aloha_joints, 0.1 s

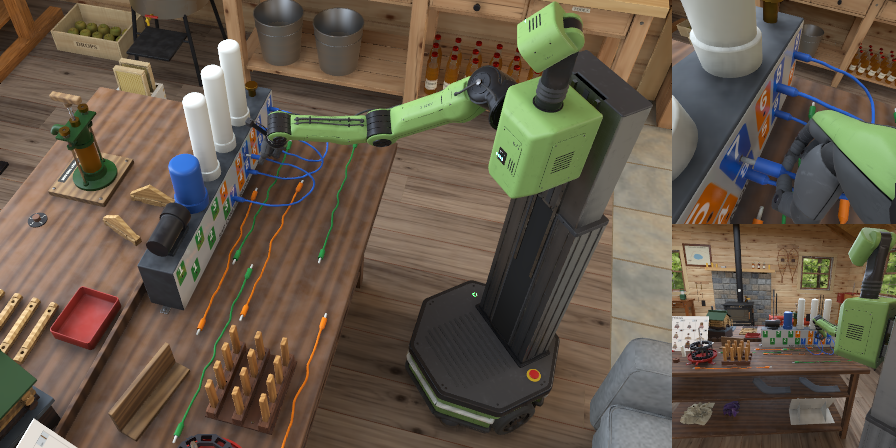R joints 40 33 57 -93 120, 573 -544 896, 46 -2 -89, -63 -72 -31, 0, tips 17 36 106, 19 54 108, 7 45 62, -10 43 55. Torso joints 726. Base. Camera 1006 879 2345, -28 -58 -76, -90 43 0
[0.694, 0.582, 0.994, -1.615, 2.101, 0.00, 0.017, 0.036, 0.106, 0.019, 0.054, 0.108, 0.007, 0.045, 0.062, -0.010, 0.043, 0.055, 0.726, 0.000, 0.000, 0.000]

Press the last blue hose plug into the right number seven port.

[0.716, 0.582, 0.965, -1.595, 2.097, 0.00, 0.018, 0.044, 0.102, 0.020, 0.047, 0.104, 0.007, 0.045, 0.062, -0.010, 0.042, 0.056, 0.726, 0.000, 0.000, 0.000]
